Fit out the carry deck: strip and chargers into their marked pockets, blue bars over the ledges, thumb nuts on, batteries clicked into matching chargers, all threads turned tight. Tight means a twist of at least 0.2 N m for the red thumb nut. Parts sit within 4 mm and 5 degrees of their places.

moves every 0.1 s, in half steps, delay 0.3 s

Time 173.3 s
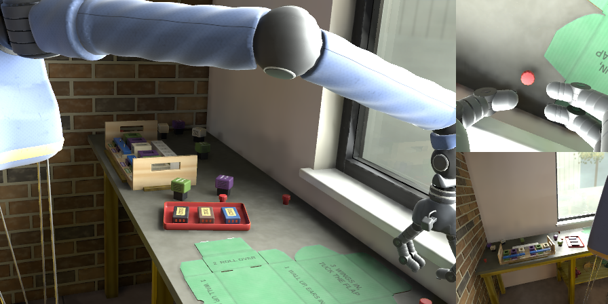C516 R627637505500600500429500571033t500471659i515527660m485527661e529511470

hold
hold
R498516496
R500540493e514528527
R503560490
R503570488
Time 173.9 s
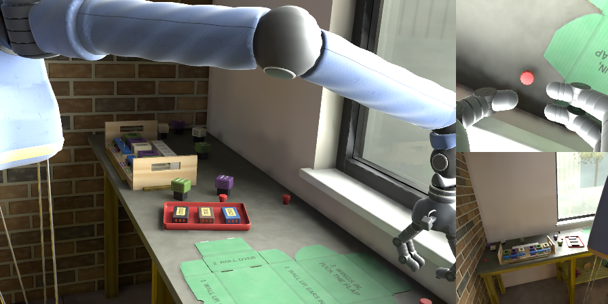C516 R627637505500600500429500571033t500471659i515527660m485527661e529511470

R500558493
R498538496
R497522498
R496514500
R497506501
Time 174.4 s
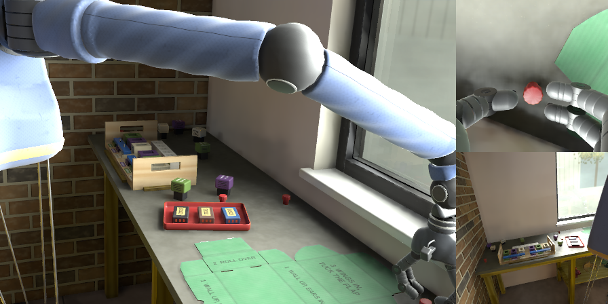C516 R628654503499600500429500571033t500471659i515527660m485527661e531518476

hold
hold
hold
hold
hold
R496494500
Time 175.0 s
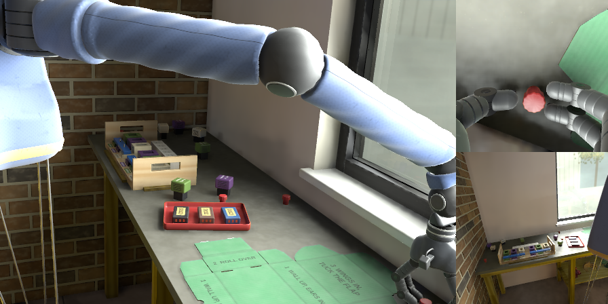C516 R628658502500600500429500571033t500471659i515527660m485527661e532520477

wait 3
Rt500509500i500492500m500491499
Rt500512500i500488500m500487499
Rt500501500i500499500m500499500
Rt500502498i500498499m500498499
Rt500508494i500495496m500494496
Rt500515492i500488494m500488494
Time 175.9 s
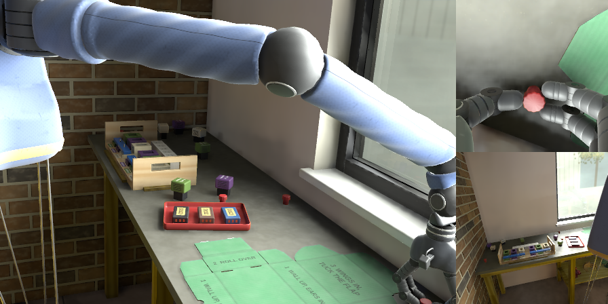C516 R628657502500600500429500571018t500479659i515519660m485520660e532520477

R496482500t500510495i500492496m500491496
R496462500t500509497i500491497m500490496
R492436505501496498500
R486412512501492498500t500509496
R472406523500486500500t500510495i500491496m500490496
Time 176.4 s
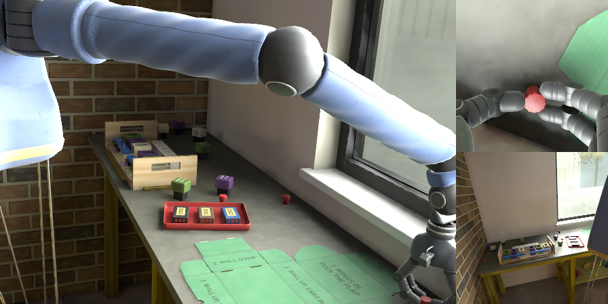C516 R628656502500600500429500571015t500481656i515518658m485519659e532520476

R457418540499476502500t500512494i500490495m500488495
R448438551499468502500t500514493i500488494m500487494
R442462554499464502500t500515492m500486493
R440480557499462502500i500487494m500485493
R440490557501462503500t500515492
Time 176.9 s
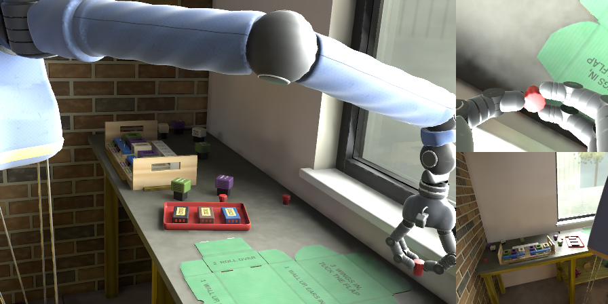C516 R621634509501600500419501559015t500481657i515518659m485519659e526513465

R440494557501464503500
R440496557502464501500e500494504
R440494557500462500500t500514493i500488494m500487493
R440492557500464500500t500512494i500489495m500488494
R438494556501464503500i500490496m500489495
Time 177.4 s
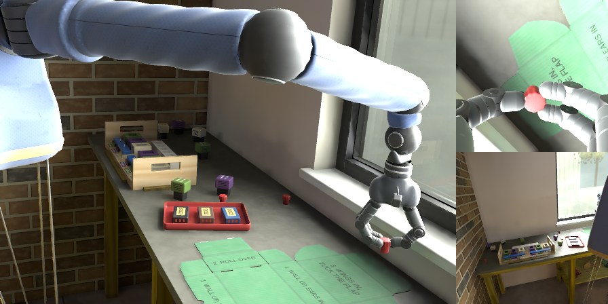C516 R606630525501600500404501527014t500481657i515518659m485519660e523512460

R441494555501464503500t500511495
R440494557502464501500
R440494557502462501500t500510495i500490495
R441492555502462501500e509492520
R441492555500464500500
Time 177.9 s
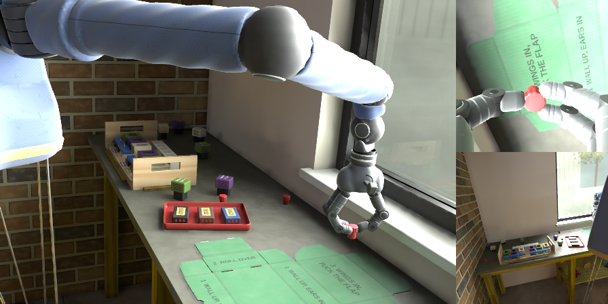C516 R590630540501600500400501492015t500481657i515518660m485519660e523511460

R441494555500464500500t500512494
R441494555501464503500t500511495
R443492556501464503500
R441494555502464501500
R441494555500464500500e516490528
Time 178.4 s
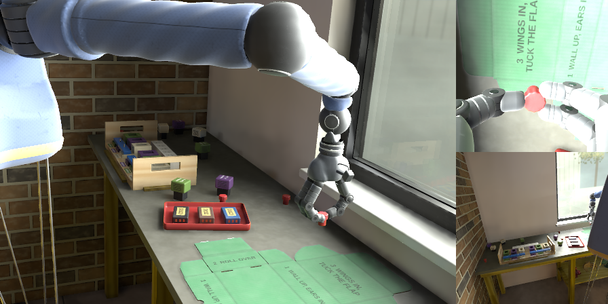C516 R574629556501600500410501457015t500481657i515518659m485519660e525510464

R440492557500464500500e517486534
R440492557502464501500e516488535
R441494555502464501500
R441494555502464501500
R440494557500464500500
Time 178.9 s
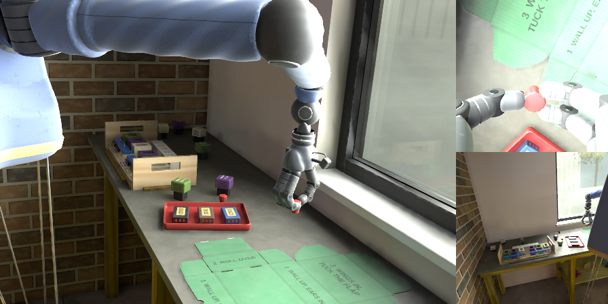C516 R558628572500600500430500429015t500481658i515518659m485519660e530507472

R441494555500464500500
R441494555499462502500e518488551
R441494555499462502500e518486555
R440492557502464501500e515488556
R440492557502464501500
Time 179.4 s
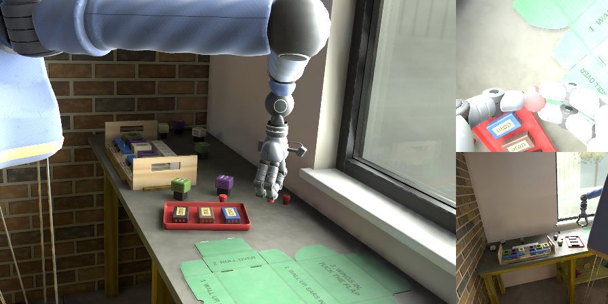C516 R542627587500600500459500409015t500481658i515518659m485519660e535505485

R441494555502464501500
R441494555500464500500
R443494556500464500500e513490564
R443494556502464501500e509490566
R441494555502464501500e507492565
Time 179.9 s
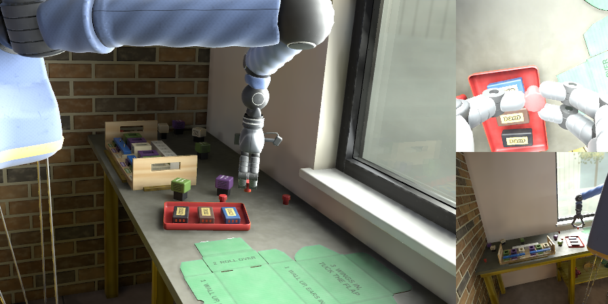C516 R527626603500600500494500400015t500481658i515518659m485519660e539502502

R438494556500464500500
R440494557500464500500
R441494555502464501500
R441494555502464501500e499494572
R441492555500462500500e498490573
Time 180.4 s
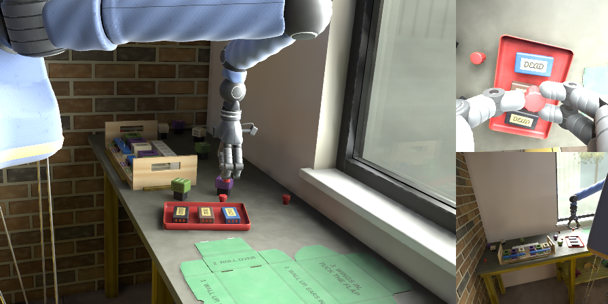C516 R511625619500600500529500404015t500481658i515518659m485519660e542498523

R441492555500462500500e495494574
R441494555500464500500e493496573
R441494555500464500500e490496578
R441496555502464501500e487496576
R441494555502464501500
